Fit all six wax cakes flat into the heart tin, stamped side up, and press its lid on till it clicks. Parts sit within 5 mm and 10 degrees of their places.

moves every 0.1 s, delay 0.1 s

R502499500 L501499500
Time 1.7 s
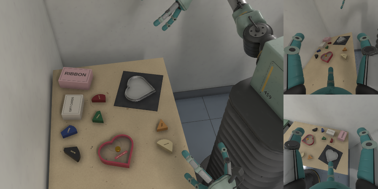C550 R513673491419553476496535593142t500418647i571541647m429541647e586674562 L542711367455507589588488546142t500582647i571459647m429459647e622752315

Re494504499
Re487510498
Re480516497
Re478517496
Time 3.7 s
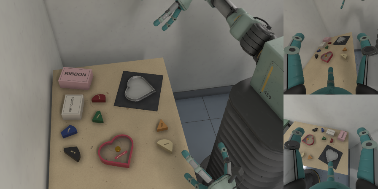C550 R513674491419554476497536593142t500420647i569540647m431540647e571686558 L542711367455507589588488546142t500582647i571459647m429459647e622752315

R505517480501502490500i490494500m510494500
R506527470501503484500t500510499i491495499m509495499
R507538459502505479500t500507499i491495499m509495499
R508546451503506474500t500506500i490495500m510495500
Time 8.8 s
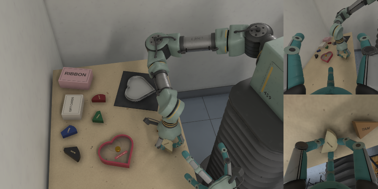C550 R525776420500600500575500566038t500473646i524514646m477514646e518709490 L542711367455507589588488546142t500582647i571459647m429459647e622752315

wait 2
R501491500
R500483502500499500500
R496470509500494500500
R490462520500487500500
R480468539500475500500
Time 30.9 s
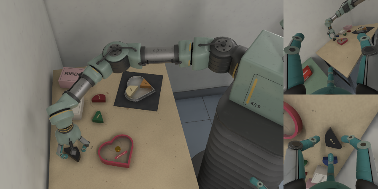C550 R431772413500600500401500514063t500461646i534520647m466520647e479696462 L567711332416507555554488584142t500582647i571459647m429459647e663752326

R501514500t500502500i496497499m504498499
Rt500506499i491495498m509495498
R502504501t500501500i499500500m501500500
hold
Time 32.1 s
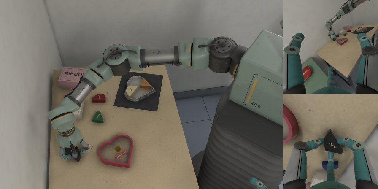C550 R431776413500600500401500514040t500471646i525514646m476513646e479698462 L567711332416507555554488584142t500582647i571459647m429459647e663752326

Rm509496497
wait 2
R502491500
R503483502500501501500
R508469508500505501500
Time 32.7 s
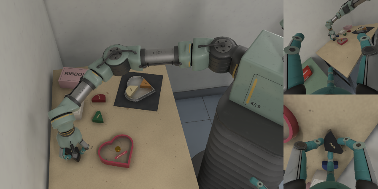C550 R432774413500600500401500514040t500472646i525514646m476513646e479697462 L567711332416507555554488584142t500582647i571459647m429459647e663752326

R516461518500510501500
R530467534500520500500m510497497
R543479549500528500500
R552491559500534499500
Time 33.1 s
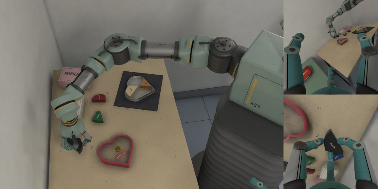C550 R439765421499600500405499531040t500472646i525514646m476513646e481692477 L567711332417507555554488584142t500582647i571459647m429459647e663752326

R556496563499536500500
R557498564500537499500
R557498564500538500500
R558499564500538499500
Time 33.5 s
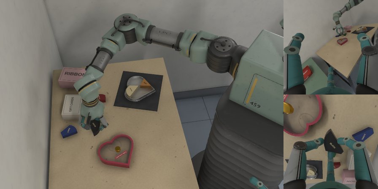C550 R457764441499600500425499566040t500472646i525514646m476513646e491689501 L567711332416507555554488584142t500582647i571459647m429459647e663752326

R557499564500538500500e545490563 Le499499499
R557498564500537499500e550491560
R557498564500537499500e555493557
R557499564500537499500e560493553
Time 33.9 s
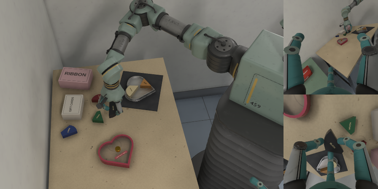C550 R475764462499600500458499591040t500472646i525514646m476513646e507686522 L567711332417507555554488584142t500582647i571459647m429459647e663752326

R556499563500537499500e565493549
R551499557500534500500e566495544
R544501548500529500500e559497534
R530506533500520500500e540500521
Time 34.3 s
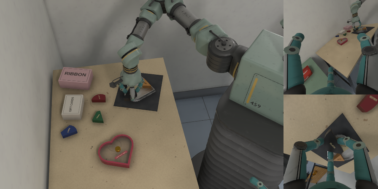C550 R493765483499600500500500600040t500472646i525514646m476513646e529684537 L568711332416507555554488584142t500582647i571459647m429459647e663752326

R518512518m510498497e520502510
R507510507e506505503
Re500504500
R501501501
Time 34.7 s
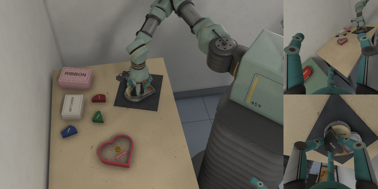C550 R496768485500600500506500600040t500472646i525514646m476514646e534685540 L567711332416507555554488584142t500582647i571459647m429459647e663752326

hold
hold
hold
R501501500
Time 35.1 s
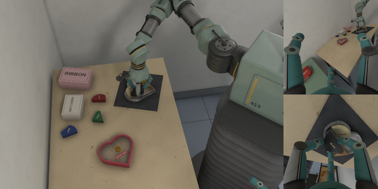C550 R496768486500600500506500600040t500472646i525514646m476514646e534685540 L567711332416507555554488584142t500582647i571459647m429459647e663752326

R501504499500499500500
R500506500
R500507501
R500506502
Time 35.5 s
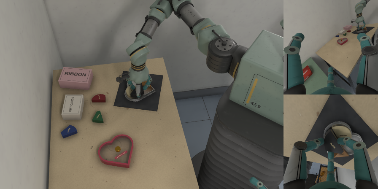C550 R496770486500600500505500600040t500472646i525514646m476514646e534686539 L567711332416507555554488584142t500582647i571459647m429459647e663752326

R501504501t500504499i492496497m508498498
Rt500501499i497498499m503499499
Rt500499500i501500500m499500500
R501499500t500498500i502501500m498501500
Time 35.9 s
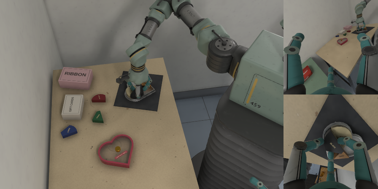C550 R496771486500600500505500600043t500470646i526515646m475514646e533686539 L567711332416507555554488584142t500582647i571459647m429459647e663752326

Rt500498500
Rm499501500
Ri501501500m498501500
Rt500499500m498501500
Rt500499501i501501500m498501500
Rt500498501
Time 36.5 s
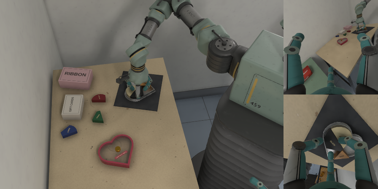C550 R496771486500600500505500600049t500467647i528516646m472516646e533686539 L567711332416507555554488584142t500582647i571459647m429459647e663752326

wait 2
R501493500
R499487498t500497500i503502500m497502500
R489482491
R475482482
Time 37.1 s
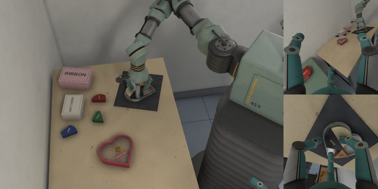C550 R494768484500600500505500600055t500465647i531517646m470518646e533685539 L567711332416507555554488584142t500582647i571459647m429459647e663752326

R459487470e456504477
R448493462e445508467
R441497456e441510460
R439498455e441508455
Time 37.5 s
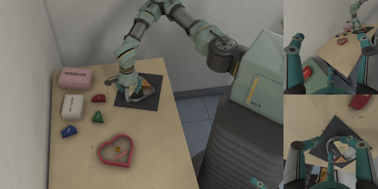C550 R477766473501600500505500600056t500464647i531518646m469518646e517687530 L567711332416507554553488584142t500582647i571459647m429459647e663752326

R439498454
R441498455
R446502459
R455506466
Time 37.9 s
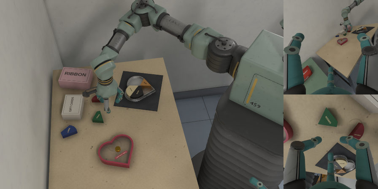C550 R460766460501600500505500600056t500464647i531518646m469518646e500688515 L567711332416507555554488584142t500582647i571459647m429459647e663752326

R470511478
R485513489
R495510497
hold
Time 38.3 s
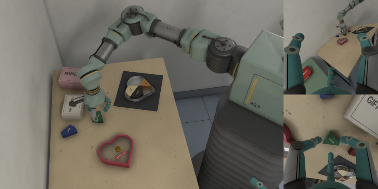C550 R452771455500600500505500600056t500464647i531518646m469518646e494689507 L567711332416507555554488584142t500582647i571459647m429459647e663752326

hold
hold
hold
R501504499t500502500i497498500m503498500
R501509499t500506498i493496498m507496498
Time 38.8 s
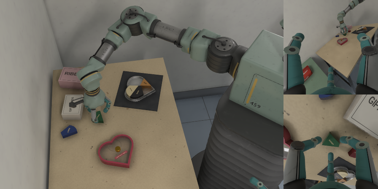C550 R451771454500600500505500600053t500465647i530517646m470517646e494689506 L567711332416507554554488584142t500582647i571459647m429459647e663752326

R501513499t500505500i496498500m504498500
R502513500t500502500i498499500
R501509500t500504499i495497499m505497499
Rt500501500i499499500m501499500
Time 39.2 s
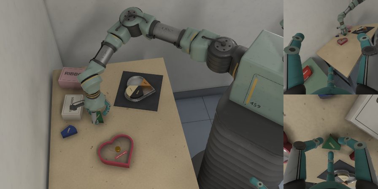C550 R451776454500600500505500600045t500469646i526515646m474515646e493690505 L567711332416507554554488584142t500582647i571459647m429459647e663752326

Rt500504499i495497499m505497499
Rt500499501i500500501m500500501
Rt500503500i495497499m505497499
Rt500505501i496498501m503498501
Rt500510501i492496501m507496501
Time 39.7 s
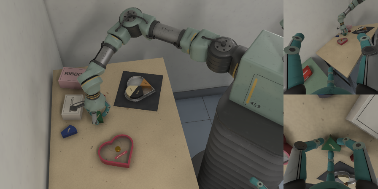C550 R451776454500600500505500600036t500472646i522513646m478513645e493690505 L567711332416507555554488584142t500582647i571459647m429459647e663752326

Rt500499500i500501500m500501500
Rt500500498i496498497m504498497
Rt500503497i492495495m509495495
Ri491495496
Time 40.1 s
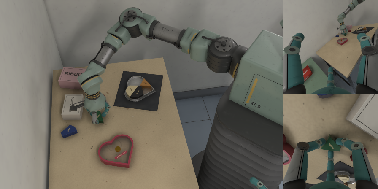C550 R451776454500600500505500600031t500475645i521511645m479511645e493690505 L567711332416507555554488584142t500582647i571459647m429459647e663752326

Rt500505498
R502498500i492497497m508497497
hold
hold
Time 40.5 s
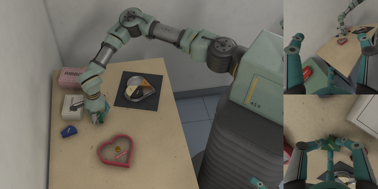C550 R452776454500600500505500600031t500476645i521511645m480511645e493690505 L567711332416507555554488584142t500582647i571459647m429459647e663752326

hold
R501492500
R502484501
R507470505500504500500
R517462512500510500500
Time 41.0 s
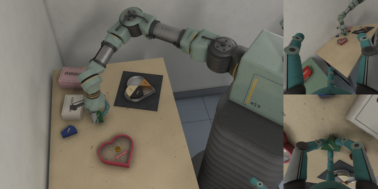C550 R452773454500600500505500600031t500476645i521511645m480511645e494689506 L567711332416507555554488584142t500582647i571459647m429459647e663752326

R533467523500522501500
R549479535500533500500e537498545 Le499499500
R561491543500541500500e546500551
R566496547499545500500e554505551
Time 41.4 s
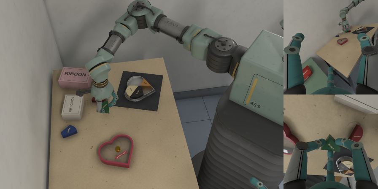C550 R467764465499600500541500591031t500476645i521511645m480511645e505688519 L567711332416507555554488584142t500582647i571459647m429459647e663752326

R568499548500546500500e559505549
R568499548500546500500
R567499547500545499500
R566499546500544499500t500504499i491498497e573504538
